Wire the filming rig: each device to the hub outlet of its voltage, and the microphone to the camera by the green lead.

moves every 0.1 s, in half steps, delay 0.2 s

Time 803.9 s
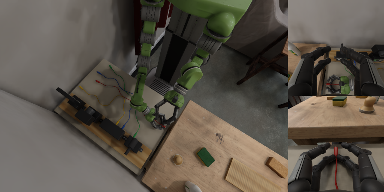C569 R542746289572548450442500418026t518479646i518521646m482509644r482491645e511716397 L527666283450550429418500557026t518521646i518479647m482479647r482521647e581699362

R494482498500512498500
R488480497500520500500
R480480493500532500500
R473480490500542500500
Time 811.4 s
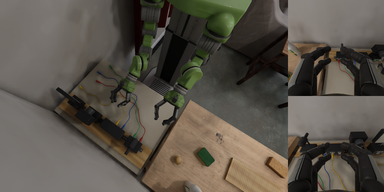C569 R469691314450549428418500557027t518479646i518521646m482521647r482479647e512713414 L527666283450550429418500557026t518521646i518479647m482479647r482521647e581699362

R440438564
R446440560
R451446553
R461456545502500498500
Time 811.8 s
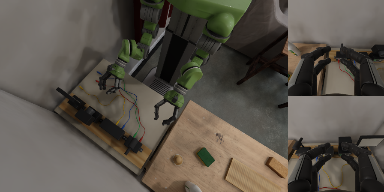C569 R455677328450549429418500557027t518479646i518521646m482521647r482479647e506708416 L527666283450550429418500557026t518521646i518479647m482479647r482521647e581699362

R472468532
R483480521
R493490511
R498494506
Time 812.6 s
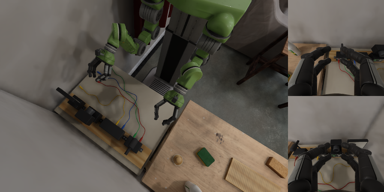C569 R445666339451550429418500557027t518479646i518521646m482521647r482479647e499700417 L527666283450550429418500557026t518521646i518479647m482479647r482521647e581699362

hold
R502498500
Re493510488
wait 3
B500499500
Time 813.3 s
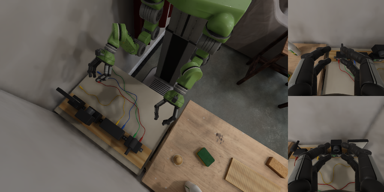C569 R445666339451550429418500557027t518479646i518521646m482521647r482479647e499701416 L527666283450550429418500557026t518521646i518479647m482479647r482521647e581699362

B501492500
B503480500
B506467499
B507456499
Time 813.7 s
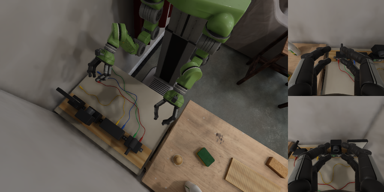C569 R444666339450550429418500557027t518479646i518521646m482521647r482479647e497701417 L526666284450550429418499557026t518521646i518479647m482479647r482521647e580699363

B508448499
B509445499
B509447499
B507453500
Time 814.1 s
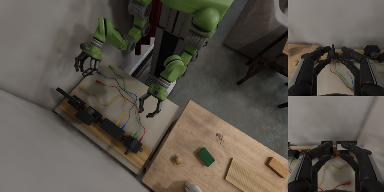C569 R424667349450550429418500558027t518479646i518521646m482521647r482479647e481701425 L505666293450550429418500558026t518521646i518479647m482479647r482521647e563699370

B505463500
B504476500
B502490500
hold
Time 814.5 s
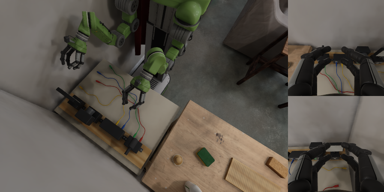C569 R406667358451550429418501558027t518479646i518521646m482521647r482479647e462701434 L488665302450550429418500557026t518521646i518479647m482479647r482521647e545699380

hold
hold
hold
hold
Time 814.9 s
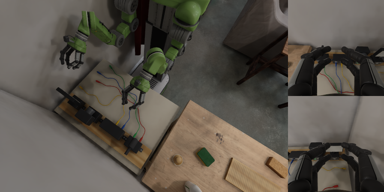C569 R407666357450550429418500557027t518479646i518521646m482521647r482479647e460701435 L489666301450550429418500557026t518521646i518479647m482479647r482521647e543699381

hold
hold
hold
L502500502
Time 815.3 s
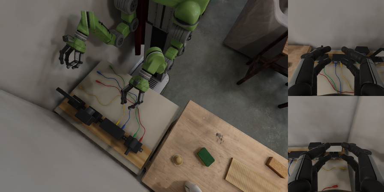C569 R406667358450550429418500558027t518479646i518521646m482521647r482479647e460701435 L487665302450550429418500557026t518521646i518479647m482479647r482521647e543699381

L496504506500504500500
Re500500500 L489512517500508500500e500512500
L480522525502514498500
L467536538504522498500
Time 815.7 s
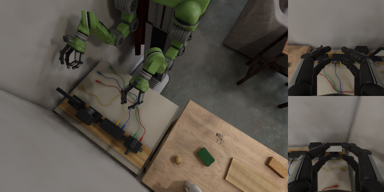C569 R406666358450550429418500558027t518479646i518521646m482521647r482479647e460701435 L487666303449550430419500559026t518521646i518479647m482479647r482521647e543699381

L457548549504530498500
L450558560504536498500
L444562566504538498500
L440566568502540498500
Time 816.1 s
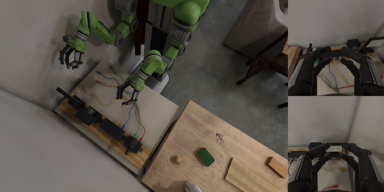C569 R406666358450550429418500558027t518479646i518521646m482521647r482479647e460701435 L478676312438553442431500573026t518521646i518479647m482479647r482521647e544704384

L438568568500542498500
L440570568500542500500
L440570568502542502500
L440570568502544502500
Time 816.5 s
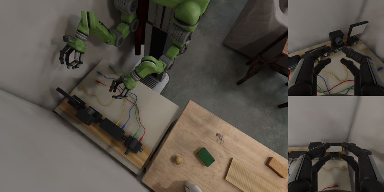C569 R406666358450550429418500558027t518479646i518521646m482521647r482479647e460701435 L465690327425554462456501590026t518521646i518479647m482479647r482521647e546711390

L440568568500544502500
L440568568500542502500
L438570568500542502500
L438570568500542502500
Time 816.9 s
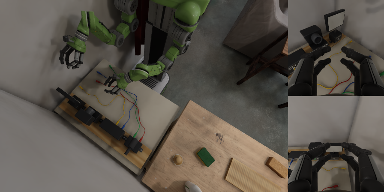C569 R406666358450550429418500558027t518479646i518521646m482521647r482479647e460701435 L451706342417554488486500599026t518521646i518479647m482479647r482521647e548717394

L440568566500542502500
L442568566500542502500
L442566566502540502500
L448562560502536502500
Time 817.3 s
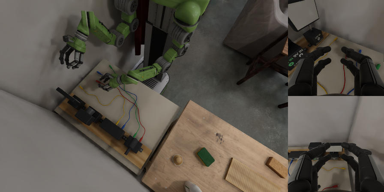C569 R406666358450550429418500558027t518479646i518521646m482521647r482479647e460701435 L437721358417553514517500599026t518521646i518479647m482479647r482521647e544720394

L455558551500530502500
L467548538500522502500
L476538528500514502500
L487526515
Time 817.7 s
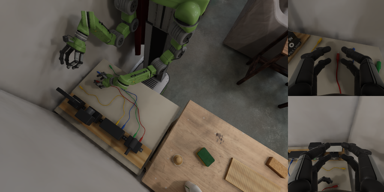C569 R406667358450550429418500558027t518479646i518521646m482521647r482479647e460701435 L427735371422553535541500591026t518521646i518479647m482479647r482521647e537721392

L495518508500502500500
L498508504
hold
hold
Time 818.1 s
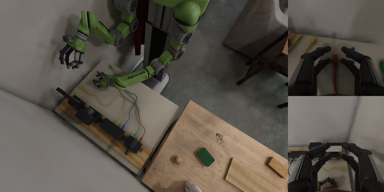C569 R406666358450550429418500558027t518479646i518521646m482521647r482479647e460701435 L424740374424552539545500589026t518521646i518479647m482479647r482521647e535722391

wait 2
L502502500t500498500i500503500m500503500r500497500
L502504500500502500500t500496499i500506498m500506498r500493498
L502510500t500485494i500523491m500523491r500477491
L502518500500502502500t500498500i500503499m500503499r500497499
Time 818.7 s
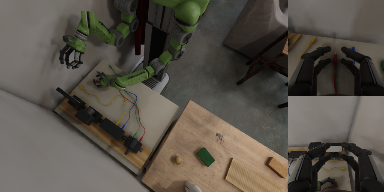C569 R406666358450550429418500558027t518479646i518521646m482521647r482479647e460701435 L424741374424552539545500589024t518520646i518480647m482480647r482520647e535722391

L502520500t500490496i500515494m500515494r500485494
L502516500t500506503i500489504m500490504r500510504
L502510502i500491504
L500508502m500488505r500512505
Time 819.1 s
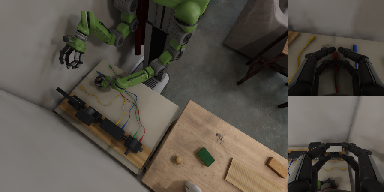C569 R406666358450550429418500558027t518479646i518521646m482521647r482479647e460701435 L424745373424551540546500589000t518510643i518494642m482493642r482507642e535723391

Lm500494502r500506502
hold
hold
Lt500496501i500505500m500504501r500496501
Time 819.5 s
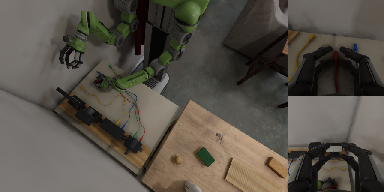C569 R406666358450550429418500558027t518479646i518521646m482521647r482479647e460701435 L423746373424551540546500589018t518517646i518483647m482484646r482516646e535723391

L500500502m500504500r500496500
Lt500496500m500505500r500495500
L500500502t500492496i500513495m500513495r500487495
Lt500499500i500501500m500502500r500498500
Lm500501500r500499500
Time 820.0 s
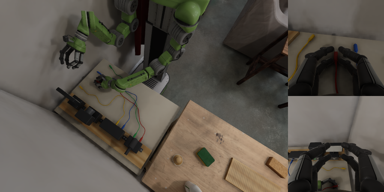C569 R406666358450550429418500558027t518479646i518521646m482521647r482479647e460701435 L423746373424551540546500589009t518512647i518488647m482487647r482513647e535723391

Lt500512502i500489502m500509497r500491497
Li500488501m500517492r500483492
hold
Lr500485493
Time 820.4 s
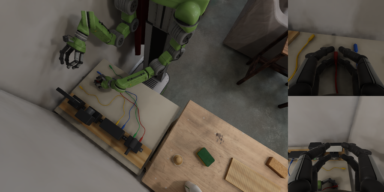C569 R406666358450550429418500558027t518479646i518521646m482521647r482479647e460701435 L423746373424552540546500589014t518516647i518486647m482488646r482512647e535723391

Lm500512495r500488495
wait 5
Lm500515492r500485492
Lm500516492r500484492
hold
hold
Lm500515492
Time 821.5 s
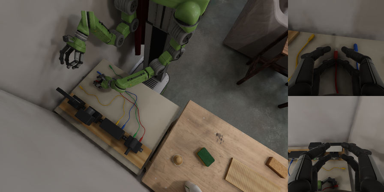C569 R406666358450550429418500558027t518479646i518521646m482521647r482479647e460701435 L423746373424552540546500589026t518521647i518479647m482491645r482509645e535723391

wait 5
L502496500
L502492500
L504488496500498500500
L511484487500490500500
L518480477500482500500
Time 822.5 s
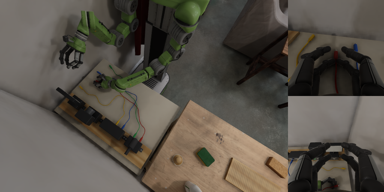C569 R406666358450550429418500558027t518479646i518521646m482521647r482479647e460701435 L423745373424552540546500589026t518521647i518479647m482491645r482509645e535723391

L528478462500474500500
L535480448498464500500
L542484435500454500500
L547488427500448500500
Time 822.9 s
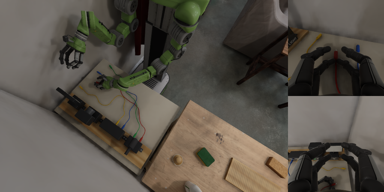C569 R406666358450550429418500558027t518479646i518521646m482521647r482479647e460701435 L427741368420552530535500594026t518521647i518479647m482491645r482509645e539723393

L551490422500446500500
L549492423498446502500
L549494423498444500500
L549494423500444500500
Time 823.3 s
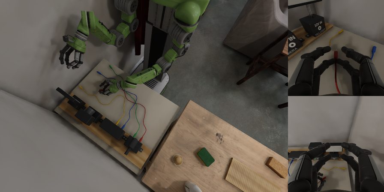C569 R406666358450550429418500558027t518479646i518521646m482521647r482479647e460701435 L436739351415552499499499600026t518521647i518479647m482491645r482509645e548725398

L549496423500444500500
L547496423498442500500
L545496425498444500500
L543496425498448500500
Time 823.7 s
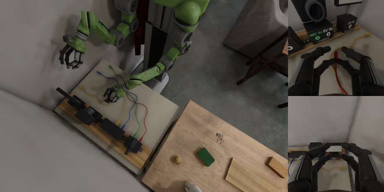C569 R406666358450550429418500558027t518479646i518521646m482521647r482479647e460701435 L447738333422552465459499591026t518521647i518479647m482492645r482509645e553726402

L537496431498454500500
L530496440498460500500
L521498452500472498500
L512498465500482498500
